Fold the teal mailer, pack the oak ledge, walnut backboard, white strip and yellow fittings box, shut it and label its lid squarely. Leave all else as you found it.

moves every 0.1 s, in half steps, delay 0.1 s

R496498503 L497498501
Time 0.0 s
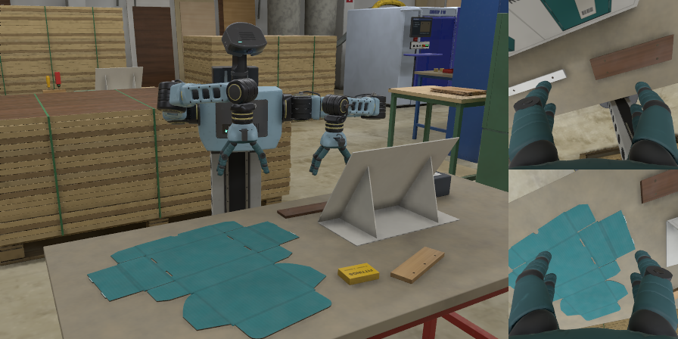C516 R490596578500600500599500515112t519434631i519566631m481566631r481434631e433552629 L565614640500600500401500485112t519566631i519434631m481434631r481566631e611570700

R496494503 L497494501
R496482503e504484500 L497480501e499482497
R499464502e504468500 L499462502e499466497
R499444502e504450500 L498444504e499448497
R498430504e506440501 L498430504e499440497
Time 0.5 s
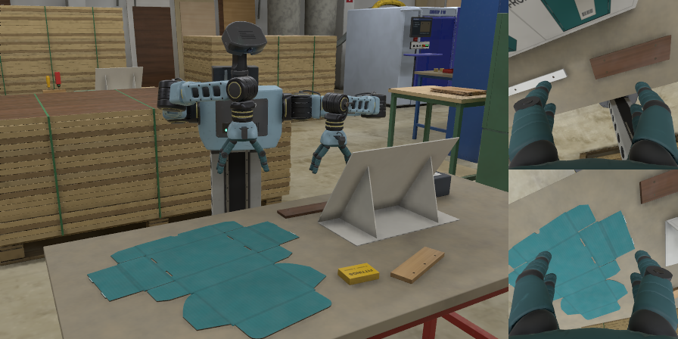C516 R490592578500600500599500515112t519434631i519566631m481566631r481434631e434547629 L565611639500600500401500485112t519566631i519434631m481434631r481566631e611566699

R496432503e506438501 L496432503e499438497
R496436503e504440502 L497436501e500440496
R497442501e504444500 L497442501e500442496
R497446501e501446498 L497446501e499444497
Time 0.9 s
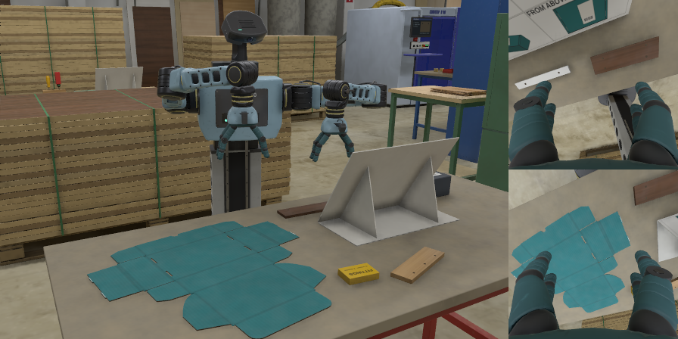C516 R490581578500600500599500515112t519434631i519566631m481566631r481434631e434537629 L565600640500600500401500485112t519566631i519434631m481434631r481566631e611556699

R496460503e499454497 L499458502e500450500
R496476503
hold
hold
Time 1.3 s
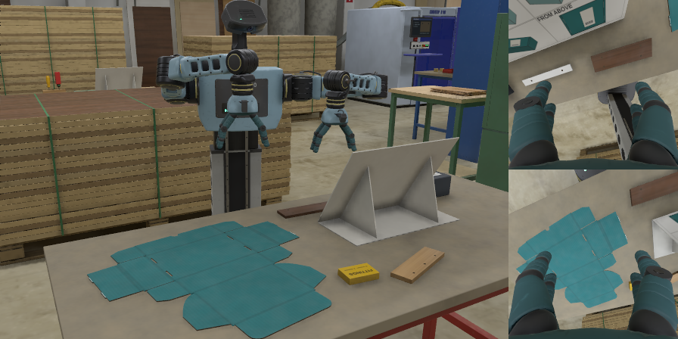C516 R490576578500600500599500515112t519434631i519566631m481566631r481434631e433532629 L565594640500600500401500485112t519566631i519434631m481434631r481566631e611550700

L497498501
hold
hold
hold
hold
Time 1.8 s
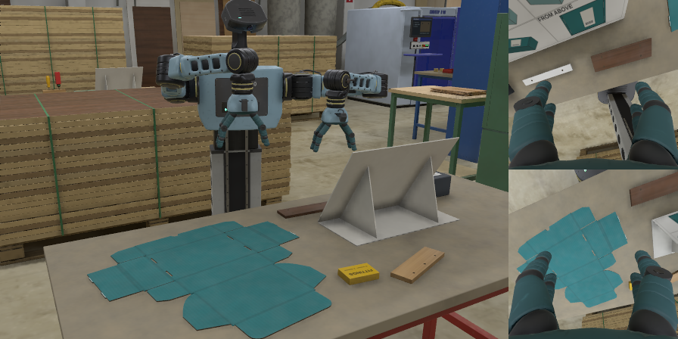C516 R490575578500600500599500515112t519434631i519566631m481566631r481434631e433531629 L565594640500600500401500485112t519566631i519434631m481434631r481566631e611550700

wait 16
R498500504
R506504507503494495500
R520512514504486486500
R540520523510472474500e495514496
R564528534515460458500e491518496
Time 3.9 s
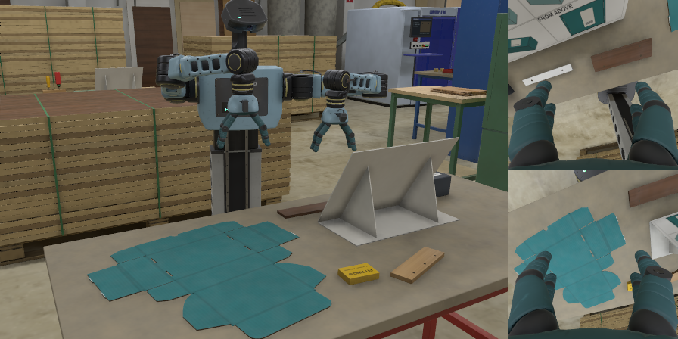C516 R491576578502600501598498517112t519434631i519566631m481566631r481434631e433532628 L565594640500600500401500485112t519566631i519434631m481434631r481566631e611550700

R586530547518448442500e490524493
R607526559518442424500e482532492
R623514568515440406500e476538489
R630494572511444391500e469544490
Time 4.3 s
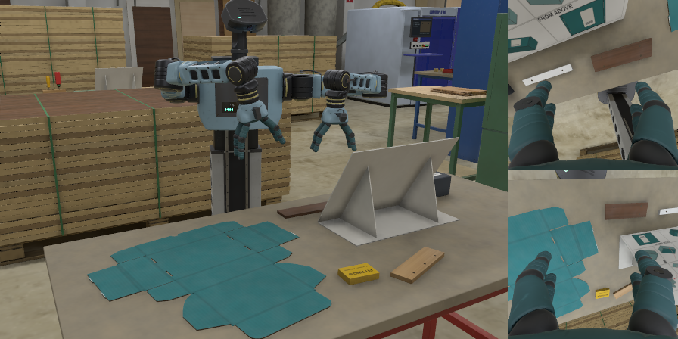C516 R504581585526595514587470540112t519434631i519566631m481566631r481434631e432535627 L565594640500600500401500485112t519566631i519434631m481434631r481566631e611550700

R629472565507456377500e468550489
R620452545500476372500e465558490
R602440512494502371500e459562494
R576444474490530380500e456566495 Le498500499
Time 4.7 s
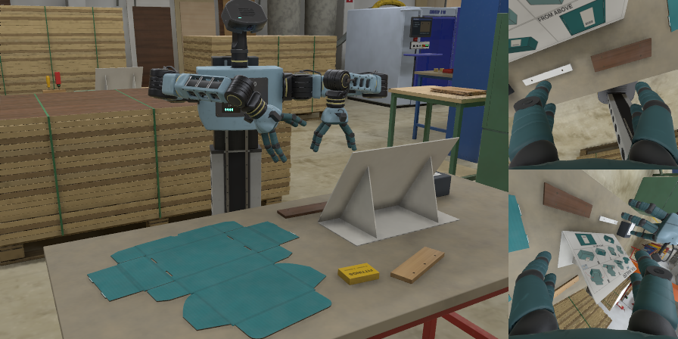C516 R529576596576557532533424556112t519434631i519566631m481566631r481434631e426544625 L565594640500600500401500485112t519566631i519434631m481434631r481566631e611550700

R547460438491558401500e454566499
R523472413509582429500e458550500
R505472401544598459500e464526501
R488478402578602484500e474502503
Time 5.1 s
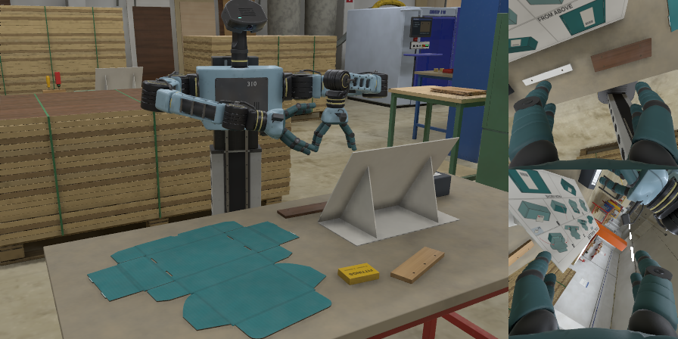C516 R539568587599509504506415553112t519434631i519566631m481566631r481434631e419551625 L565594640500600500401500485112t519566631i519434631m481434631r481566631e611550700

R473502421605598503500e479484503
R454554452605588525500e480480504
R421628474579572559500e483490503
R387692496545546598500e486506502
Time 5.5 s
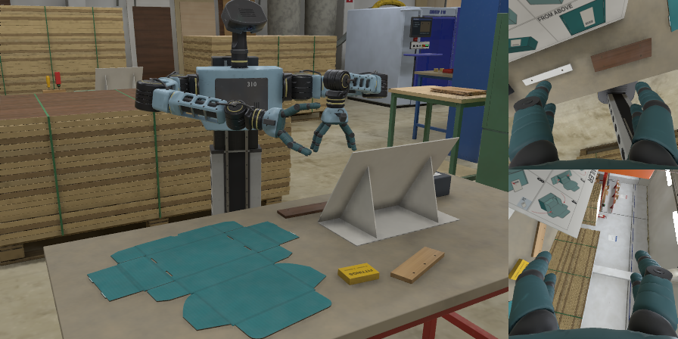C516 R535570573589521460522402497112t519434631i519566631m481566631r481434631e416549626 L565594640500600500401500485112t519566631i519434631m481434631r481566631e611550700

R357722517521514625500e488512501 Le497496496
R342716545515484633500e491516500
R340688573520462627500e494514499
R346654589531452614500e498512499
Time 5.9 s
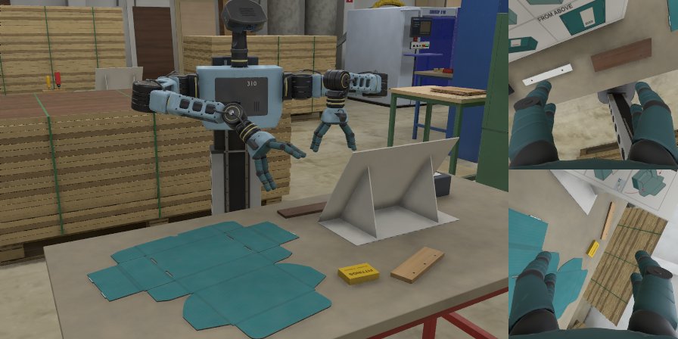C516 R516600574559568456567429481112t519434631i519566631m481566631r481434631e413551626 L565594640500600500401500485112t519566631i519434631m481434631r481566631e611550700

R358618597537446597500e500514500
R375586594541448579500
R396560586539452562500
R418540572535460547500
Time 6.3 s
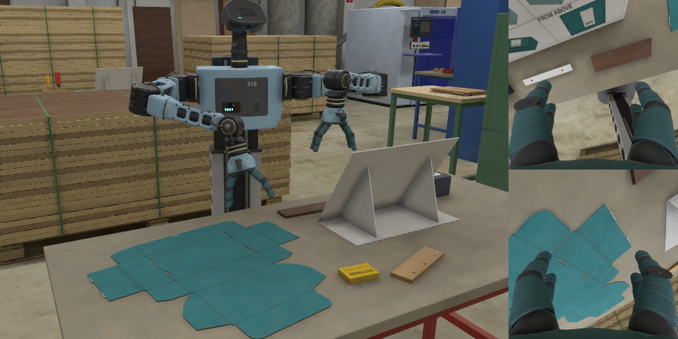C516 R490624590517597484598482500112t519434631i519566631m481566631r481434631e411553627 L565594640500600500401500485112t519566631i519434631m481434631r481566631e611549700

R441524552527470532500
R463512531518482519500
hold
hold
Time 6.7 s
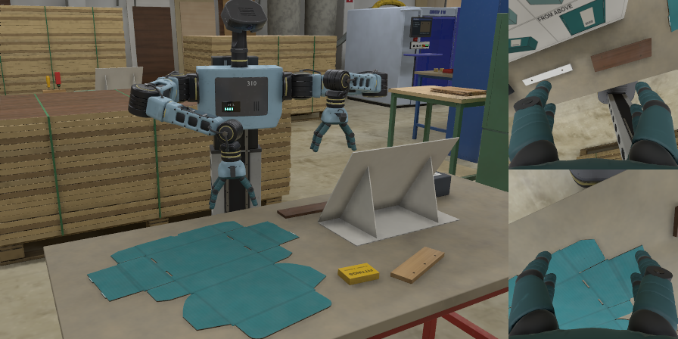C516 R481628598501600499599499514112t519434631i519566631m481566631r481434631e411554627 L565594640500600500401500485112t519566631i519434631m481434631r481566631e611549700

R496500505
hold
hold
hold
hold
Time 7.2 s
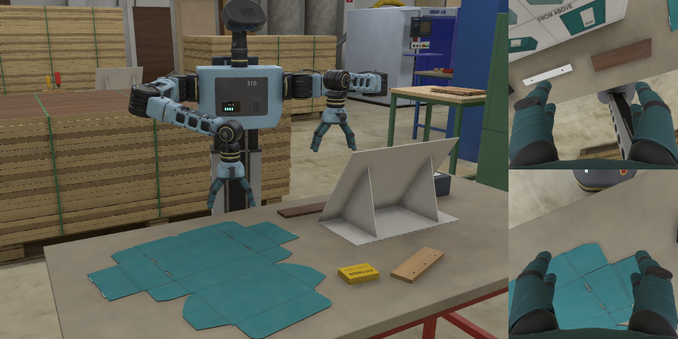C516 R480628598500600500599500515112t519434631i519566631m481566631r481434631e412554627 L565594640500600500401500485112t519566631i519434631m481434631r481566631e611549700

hold
R496498503
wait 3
L495500502500508500500t500495500i500505500m500505500r500495500
L490504502501518498500t500488500i500512500m500512500r500488500
L482508500499532497500t500488500i500512500m500512500r500488500
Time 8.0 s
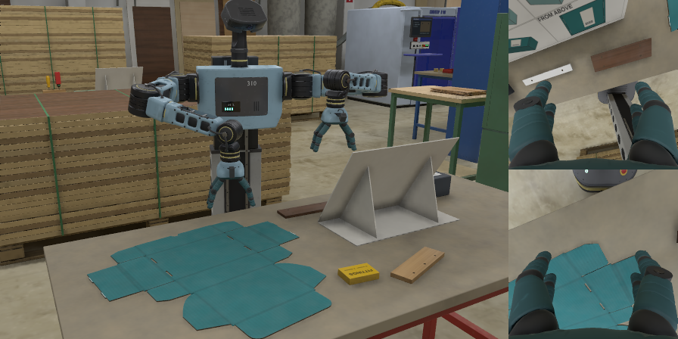C516 R480628599500600500599500515112t519434631i519566631m481566631r481434631e411554627 L565594640500600500401500487111t519563631i519436631m481436631r481564631e611549699

L477512498499548497500t500489500i500511500m500511500r500489500
L469516496499564497500t500489500i500511500m500511500r500489500
L462520496500578496500t500489496i500511498m500511498r500489498
L457524498500588496500t500489490i500511493m500511493r500489493
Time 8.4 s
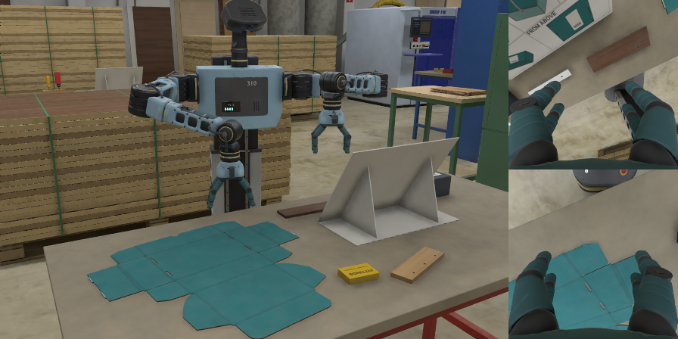C516 R480628599500600500599500515112t519434631i519566631m481566631r481434631e411554627 L562596639501600500400501509085t519550631i519449631m481449631r481551631e611550697

L455526497498594495500t500484484i500512487m500512487r500488487
L453526496500596496500t500485484i500516483m500516483r500484483
L453526496500598496500t500488488i500514485m500514485r500486485
L453526498500598496500t500496495i500510489m500510489r500490489
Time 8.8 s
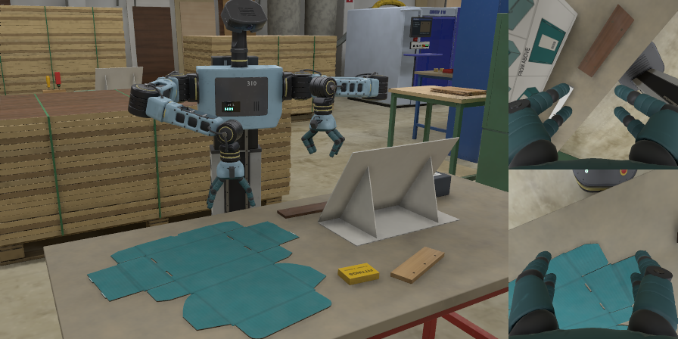C516 R480628599500600500599500515112t519434631i519566631m481566631r481434631e411554627 L556600638504600499417504556051t519531617i519464621m481464621r481536621e609551691

L454528499500598496500t500498497i500504495m500504495r500496495
L453528500500596496500t500498498i500502497m500502497r500498497
L455528501501596494500t500499499i500502499m500502499r500498499
L453526500501596494500t500496498i500507497m500507497r500493497
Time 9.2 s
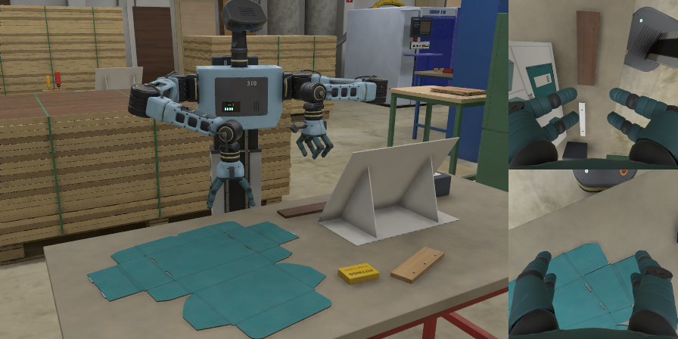C516 R480628599500600500599500515112t519434631i519566631m481566631r481434631e411554627 L547605637505600496464505593036t519526610i519474611m481474611r481526611e606554683

L453526500501598494500t500499499i500502499m500502499r500498499e477502459
L453526500503598493500t500496498i500505498m500505498r500495498e479504459
L455526501503598493500t500502500i500498500m500498500r500502500e478504461
L456526504503596493500t500502501
